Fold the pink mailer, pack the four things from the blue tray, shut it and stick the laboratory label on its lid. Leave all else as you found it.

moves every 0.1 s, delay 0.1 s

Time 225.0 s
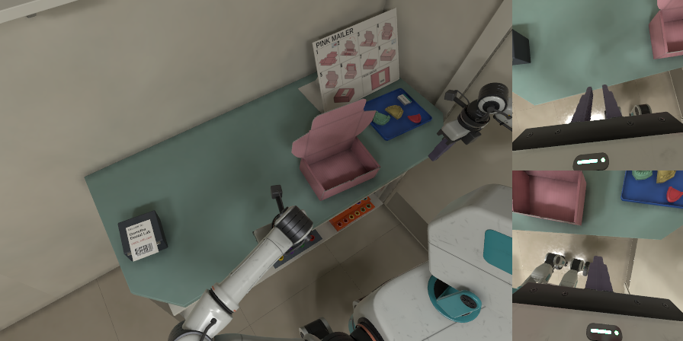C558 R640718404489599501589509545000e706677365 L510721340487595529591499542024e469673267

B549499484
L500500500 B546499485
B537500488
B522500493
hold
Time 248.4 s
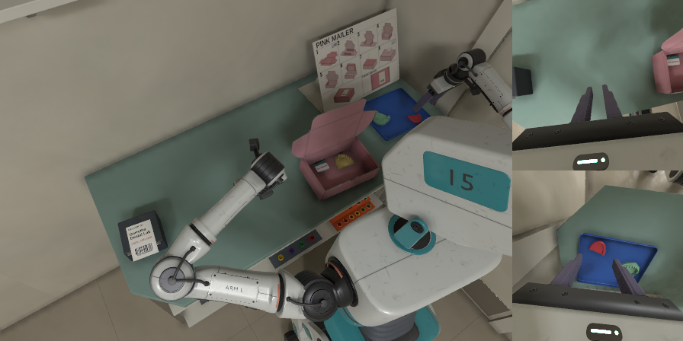C558 R663742480489598518413500451074e695687398 L497721372487595528590500543024e457673298

R499518503497512499500
R499527505496517498500
R499528505496518498500
R499527503497514498500
R500527502
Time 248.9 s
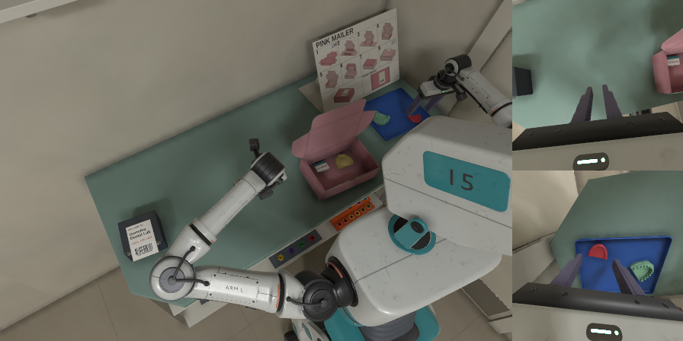C558 R663754482496599514403500474074e691689401 L497721372487595528590500543024e457673298

R500520501500501500500
R500509500
hold
hold
R501500500501500500463
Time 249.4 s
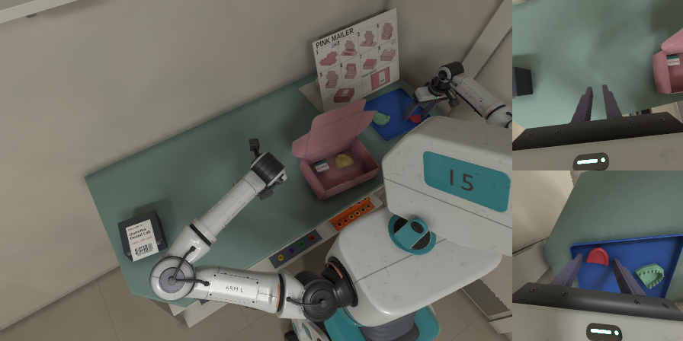C558 R662761482497599513403500477074e689692402 L497721372487595528591500543024e457673298

Re502496498
R500500500500500500500
hold
hold
hold
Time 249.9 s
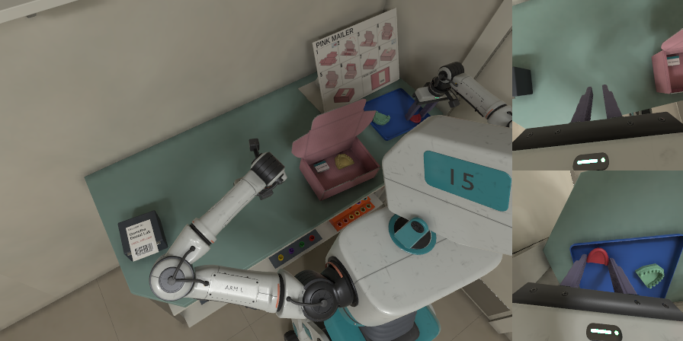C558 R662761482497599514403500477052e690691402 L497721372487595528590500543024e457672298

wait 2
R500494500
R500485500
R500472500
R500459500
R500463500
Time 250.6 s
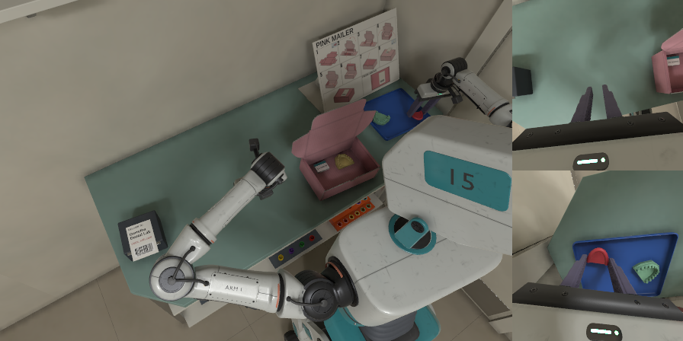C558 R663756482497599514403500477052e690689402 L497721372487595528590500543024e457672298

R500482499
R500497500
hold
hold
R500500500
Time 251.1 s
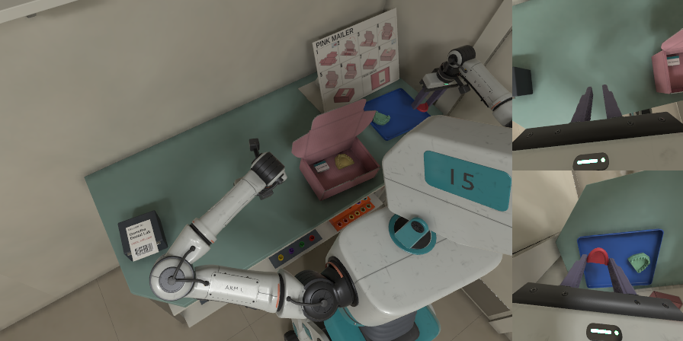C558 R662744482497599514403500477052e689686402 L497721372487595528590500543024e457672298

R497499497
R481495485500499500500
R464490472500497500500
R456488465500496500500
R456488463499497500500
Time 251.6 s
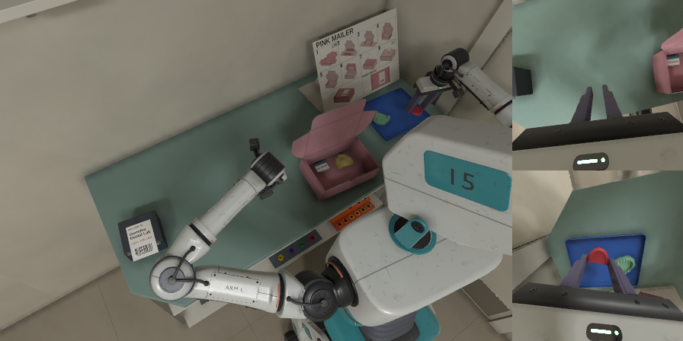C558 R652741474497599515403501474052e691686400 L497721372487595528590500543024e457672298

R458490462498497501500e500494499
R458491461498496501500e499494500
R458492460499496500500e495494503
R459492459499497500500e492492505
R460492459499497500500
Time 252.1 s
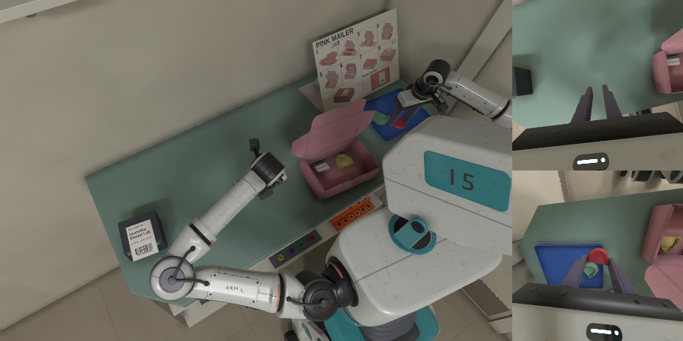C558 R628736452497599514405501468052e691683400 L497721372487595528590500543024e457672298

R459492458499497501500
R461495457499497501500
R463498456499496500500
R461501458499496500500
R458503460499497501500e470489514
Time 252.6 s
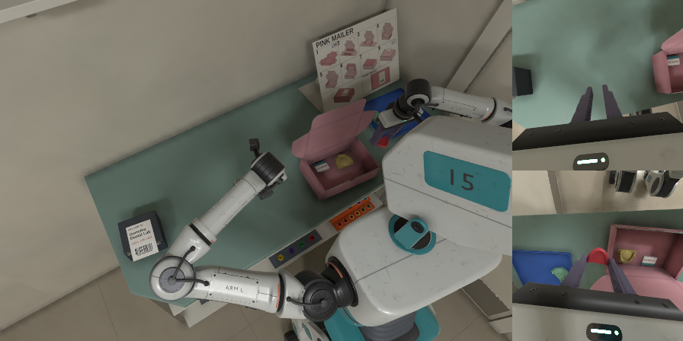C558 R607733429496599514407501463052e684679405 L497721372487595528590500543024e457673298

R457504462499497501500
R459507466499497500500
R473521482499498500500
R489536500500499501500
R499545505
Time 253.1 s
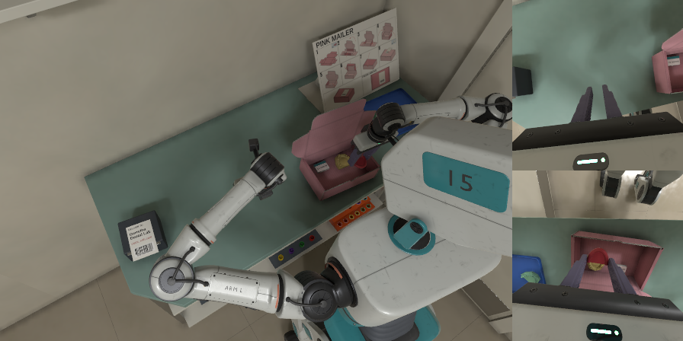C558 R587741413496599513409501458052e666676412 L497721372487595528590500543024e457673298

R501544503
R500535500e500513502
R500524500
R500514500
R501508500500500500514
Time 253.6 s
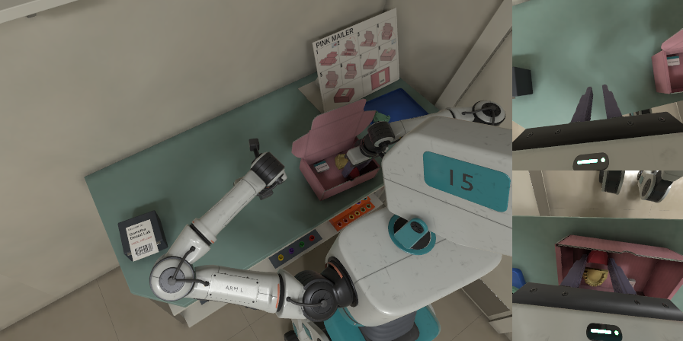C558 R587760414495599513409501458052e665685414 L497721372487595528590500543024e457673298

hold
hold
hold
hold
hold
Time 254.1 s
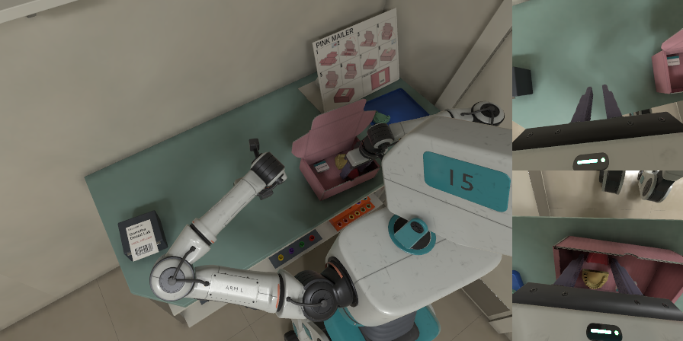C558 R588761414495599513409501458066e665686414 L497721372487595528590500543024e457673298

R500497500
R500479500
R500463500
R500473500
R500492500
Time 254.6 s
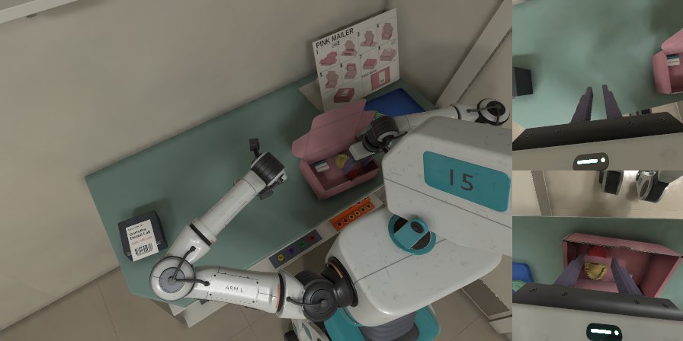C558 R588750414494599513409500458066e666682414 L497721372487595528590500543024e457673298

hold
hold
R504476504500483497524
R510454510500466494500
R522459521500460494500
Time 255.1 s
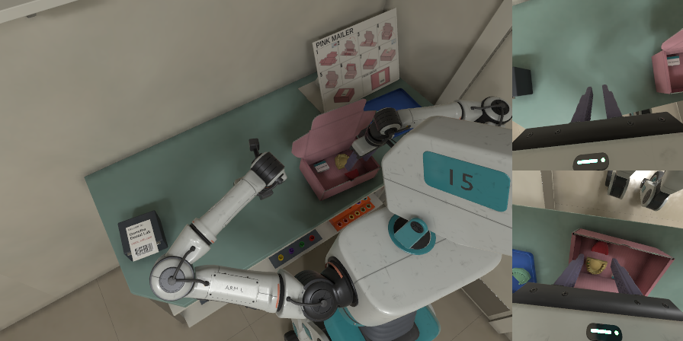C558 R589743416495599512418503442066e667680413 L497721372487595528590500543024e457673298

R534475532500460494500e526498489
R540488539500460494500e528503488
R539496543500460494500e523507490
R533500548500460494500e512507495
R527502551499460494500
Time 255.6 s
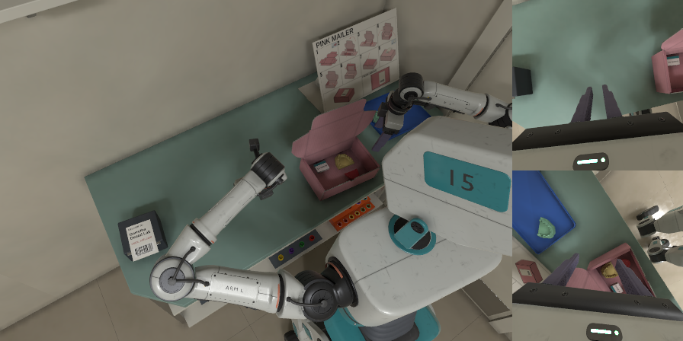C558 R608733436497600509482509402090e679679407 L497721372487595528591500543024e457673298

R525509552499460494500
R523517551500460495500
R523519552500460496500
R523516553500459496500
R522513552499460495500
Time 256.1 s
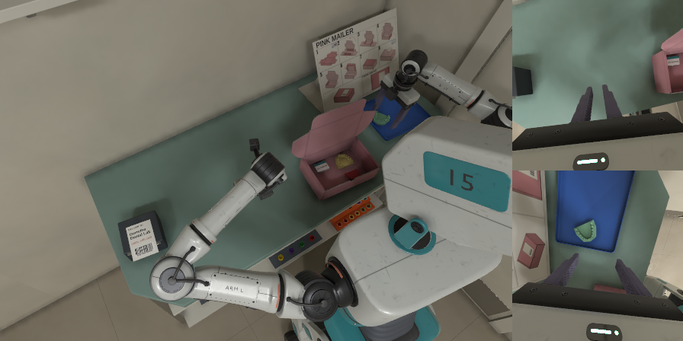C558 R622739464500600505556504417090e677683409 L497721372487595528590500543024e457673298

R521510549499463496500
R513506532500476497500
R504502512
hold
hold
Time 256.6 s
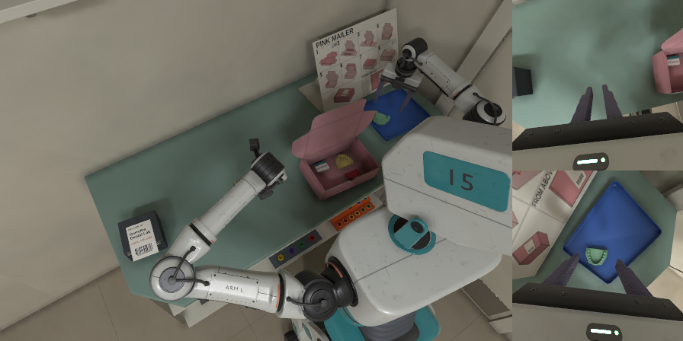C558 R629743481503600504586499450090e665684414 L497721372487595528590500543024e457673298

R499501501501500500500
hold
R499511500
R499532501
R499543501500500501500
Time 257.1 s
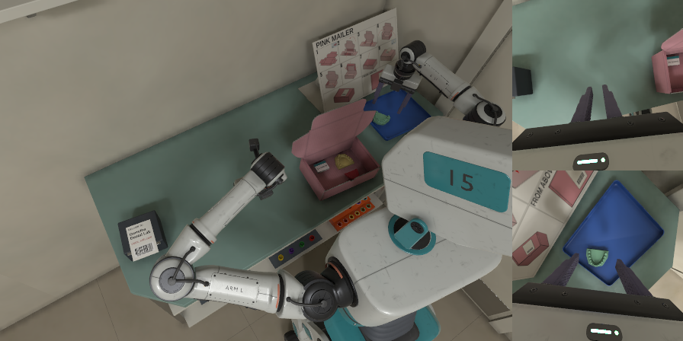C558 R629746481503600505586500450090e666685414 L497721372487595528591500543024e457673298

R499538500
R500524500
R500510500
hold
hold
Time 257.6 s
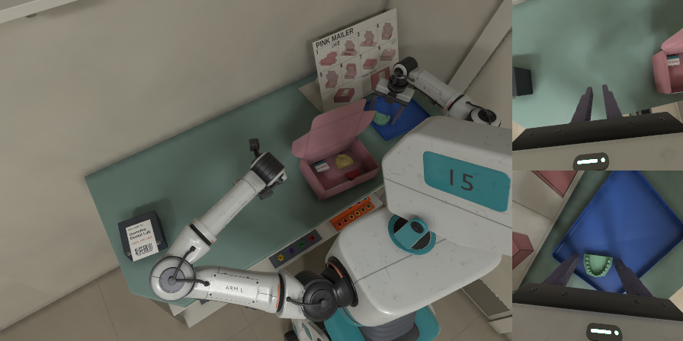C558 R628761481502600505586500450090e667692414 L497721372487595528590500543024e457673298

R500499500500500500460
R500499500500500500460
R500500500500500500460
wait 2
R500500500500500500478
hold
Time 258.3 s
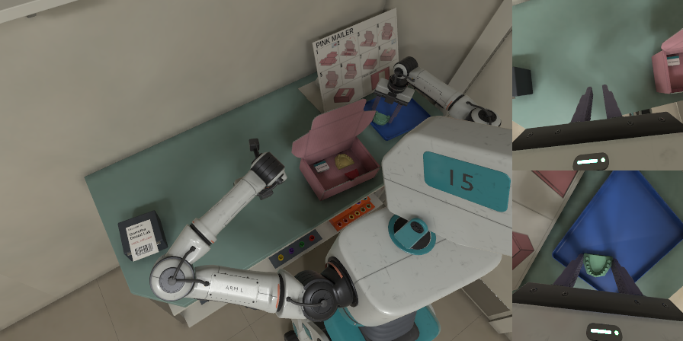C558 R628761481502600505586500450067e667692414 L497721372487595528590500543024e457673298

hold
R500495500
R500486500e499489500
R500474500e499486500
R499459500e497484500
R500461500e496484500
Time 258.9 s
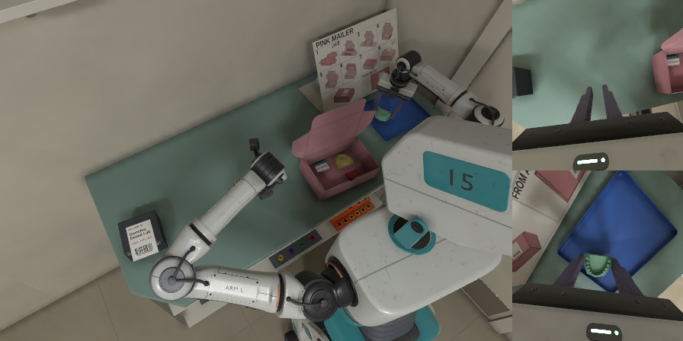C558 R628752481502600505586501450067e667689414 L497721372487595528591500543024e457673298

R500480499
R500496500
hold
hold
R497493477500494500500
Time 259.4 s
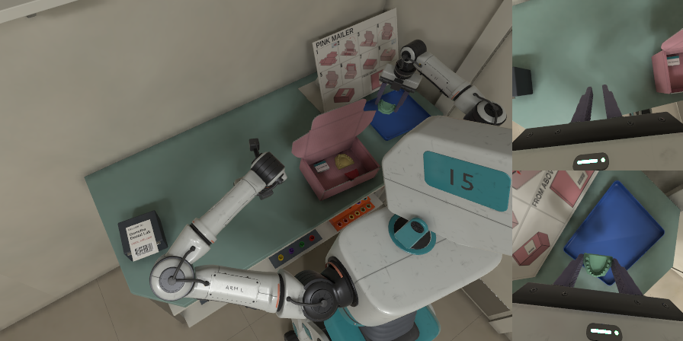C558 R628744481502600505586500450067e666684414 L497721372487595528590500543024e457673298

R493486453500487500500
R491483443500485500500
R488483443498485500500
R485484444498485500500
R481484445498485500500
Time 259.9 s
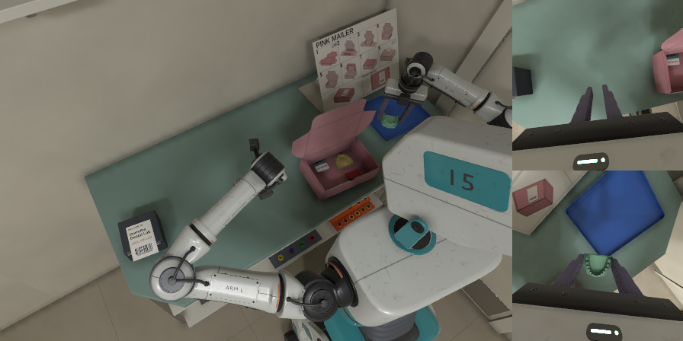C558 R623737456502600506596500472067e680683407 L497721372487595528591500543024e457673298

R474485448498484500500
R466487453499484500500e490489504
R458491457499484500500e480488509
R453496461499485500500e471489513
R451501465499485500500
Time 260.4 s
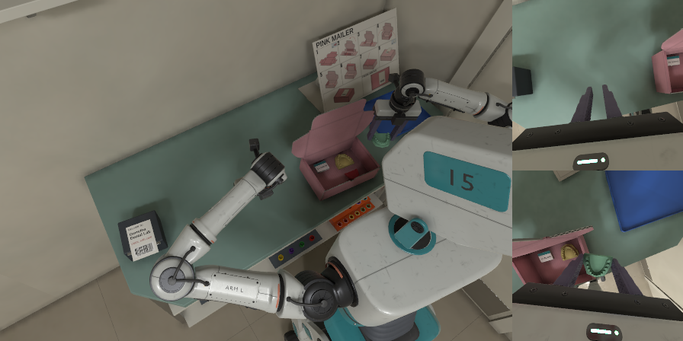C558 R605730429500600506600500502067e679679408 L497721372487595528590500543024e457673298

R450505467499484501500
R449508467499484501500
R450508468500485501500
R450507468500485501500
R452509470500485500500e452497504
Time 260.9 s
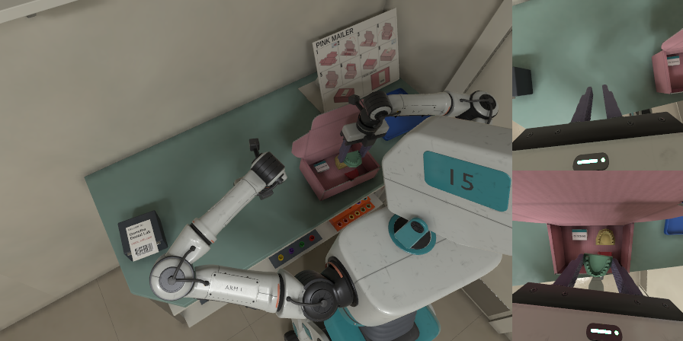C558 R578734411499600505595500531067e655676415 L497721372487595528590500543024e457673298

R468521484500490501500
R487535500
R498544505
R500545503
R500536501
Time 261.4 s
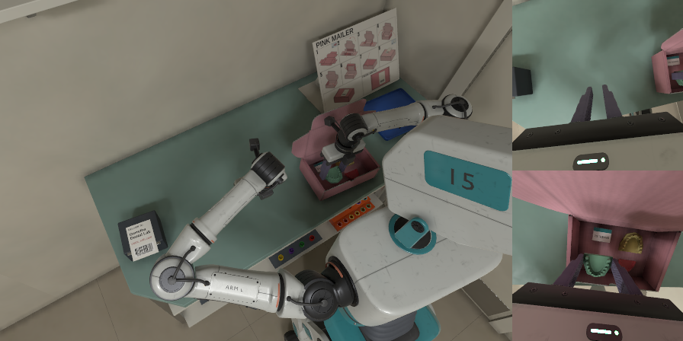C558 R566751406498600505591500542067e641682417 L497721372487595528591500543024e457672298

R500525500
R500515500
R501508500500500500514
R500503500
hold
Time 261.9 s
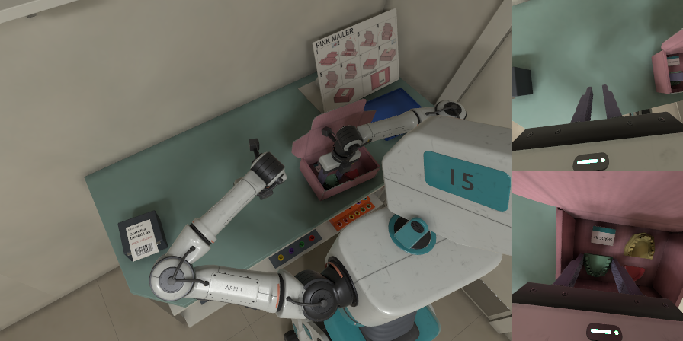C558 R566761406497600505591500542069e641689418 L497721372487595528590500543024e457672298

hold
R500498500
R500481500
R500463500
R501471500
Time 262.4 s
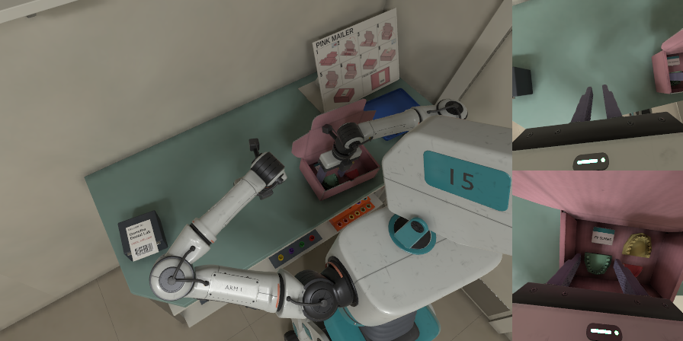C558 R566755406497600505591500542081e641687418 L497721372487595528590500543024e457673298

R501490500
R500499500
hold
R500497500500502500465 L502499502500498499522
R503477501497513504500e514487498 L515495516501485491500
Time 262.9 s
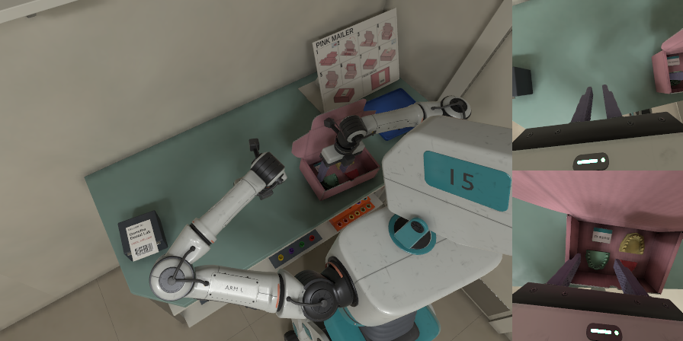C558 R566750406497600505591500542081e642684418 L497721372487595528590499543024e457672298

R509453503493526509500 L530489533503470483500
R523449509490532511500 L538486541502463479500
R538458515488532511500 L539486541501462478500
R547467519487532510500 L538487542499462478500e518485536
R551472520486532509500 L535487544498462478500
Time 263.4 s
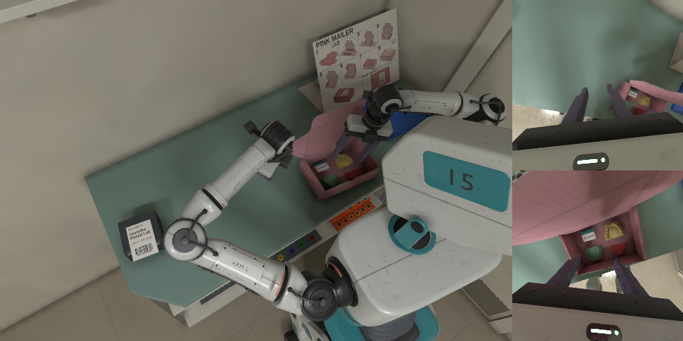C558 R578728411479598495597520489081e662678414 L515715391503596527545474586046e463666315

R550474524484532507500 L522492549496462479500
R544473530482531506500 L508498554495462479500
R528472540481530506500 L499508556494465480500
R513471549480529505500e495493502 L498516554494470482500
R502472554479528504500 L508524549497481489500
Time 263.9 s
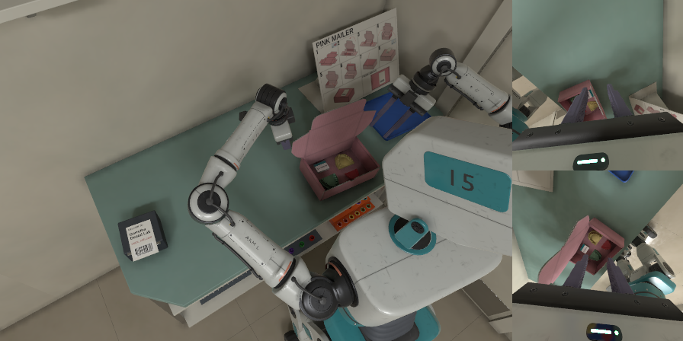C558 R601712429458589482569518430046e687682403 L523714419523594525469482594046e473665335

R497474553480527503500 L519528542
R497485534487517502500 L515520526
R498496512496506500500 L505508509501500501500
L499500500
hold
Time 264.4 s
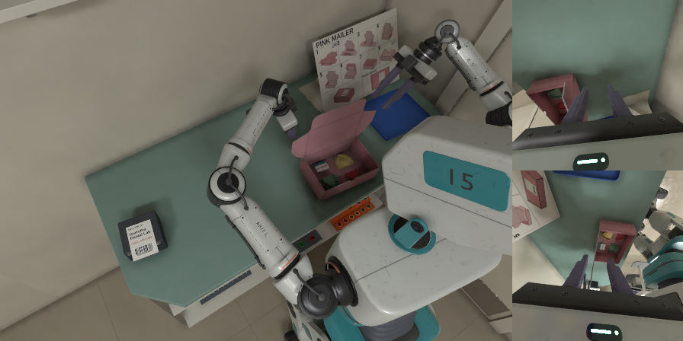C558 R600703446448582476542500409046e677678408 L529723434525593526458487590046e482671348

hold
hold
hold
R500500501
hold
hold
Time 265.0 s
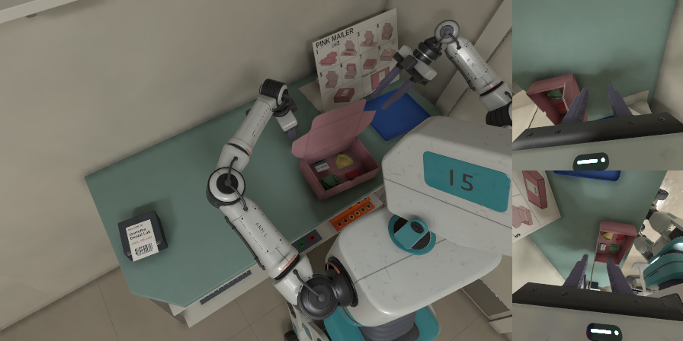C558 R600703447448582476542500409046e677678408 L528723434525593526458486590046e482670347

hold
R480508491 L505508498e499499499
R461517483 L510514497
R454520481 L507510499
R455519481500500501500 L502504500
R455518481
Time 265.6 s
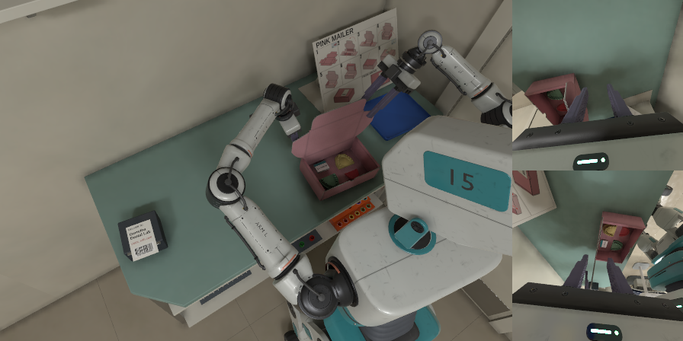C558 R586709441449582476543500409046e674680410 L531727433525593526458486590046e482671348

R458517482
R474510489
R492503497
hold
R501500500499500500460
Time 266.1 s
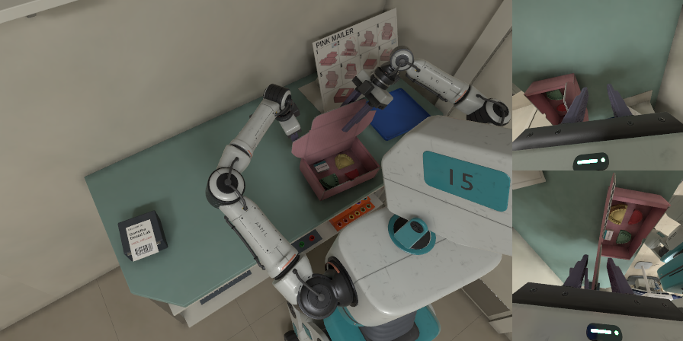C558 R570716434448582476543500410046e667682413 L531727433525593526458486590046e482671348

R500500500499500500460
R500500500500500500460
hold
hold
R500500501500500500469
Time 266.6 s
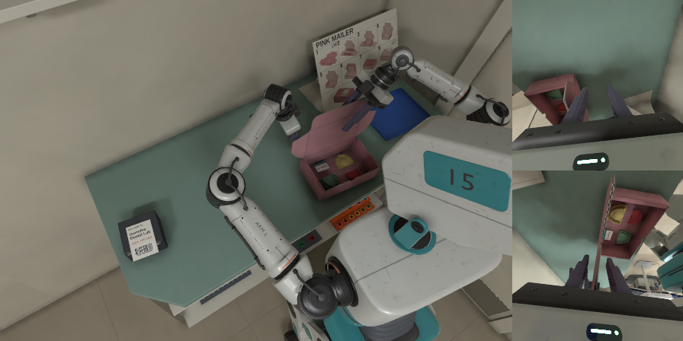C558 R570716434448582476543500410031e667682413 L531727433525593526458486590046e481671348

hold
R500500500
hold
hold
L500500497
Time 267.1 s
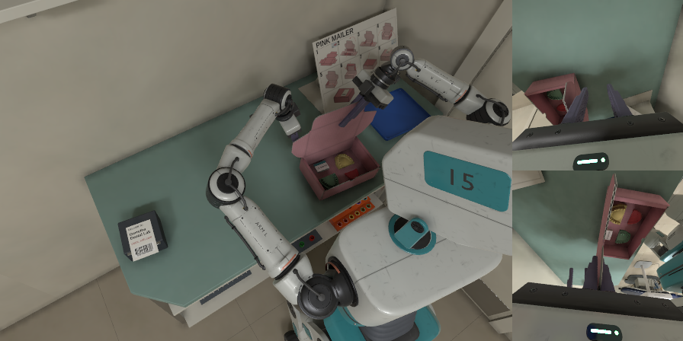C558 R570716434448582475543500410003e667682413 L531727433525593526458486590046e481671348

L499500487
L498499475
L505499469
L514499469500500499500
L523499475502501494500
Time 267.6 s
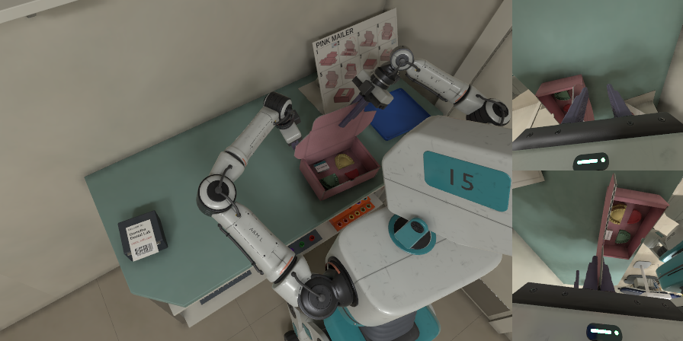C558 R570716433449582474544500410003e666682414 L531727424525593527458486589046e476670341

L529499484505502488500
L531499496505503486500
L529499507504503487500
L522503515499501488500
L513506517494500489500e510511517
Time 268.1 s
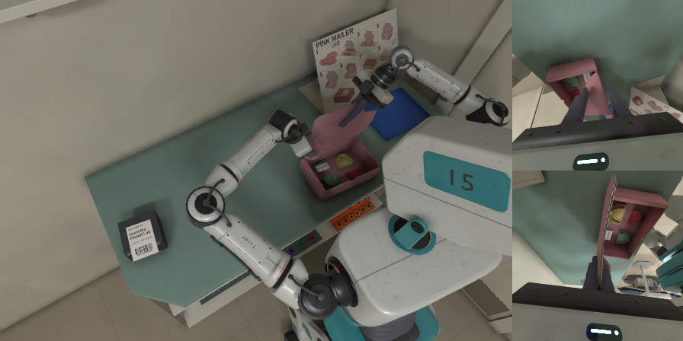C558 R570716434448582475543500410003e667682413 L546727418542585533458486590047e471675337

Re501497499 L506505512495500493500e508507512
L502502504498500498500
hold
L500500501501500500460
L500500501501500500460
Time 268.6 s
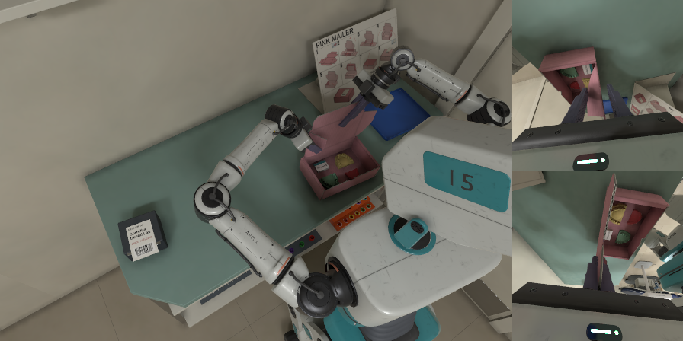C558 R570716434448582476543500410003e667681413 L549728422551582527457497590046e474678342

L499500500500499500460
hold
L500500500500500500500
L500500501500500500473
hold
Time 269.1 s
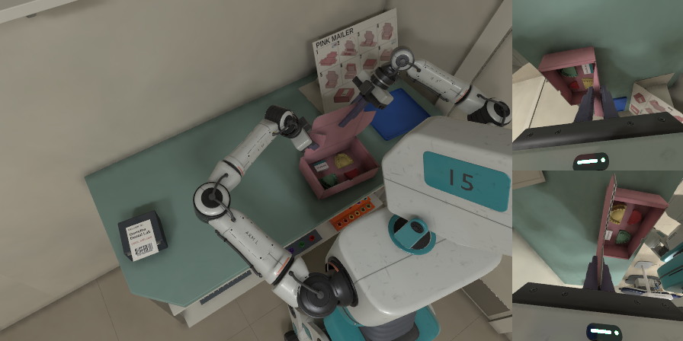C558 R570716433448582475544500410003e667681413 L549728423551582527457497590008e473678342

hold
hold
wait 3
R500500502500502500540
R500500502500502500540
R500500502499502500540
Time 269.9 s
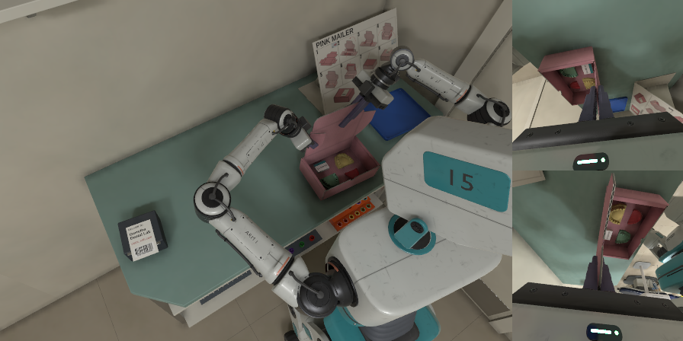C558 R570716433448582475544501410003e667681413 L549728423552582526457498590006e474678342

R500500502499502500540
R500500501500501500535
R500500500500501500500
hold
hold
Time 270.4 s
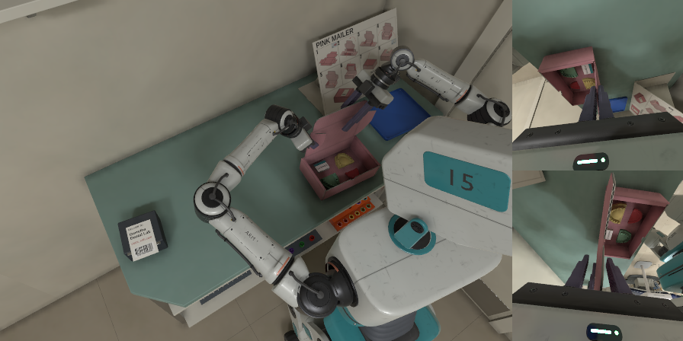C558 R570716434448582475543500410043e667681413 L550728423551582527457497590006e474678342

R508497504
R521491510
R530486514 L500500500500500500540
R533485516
R532485516501500499500 L494500496498499504500
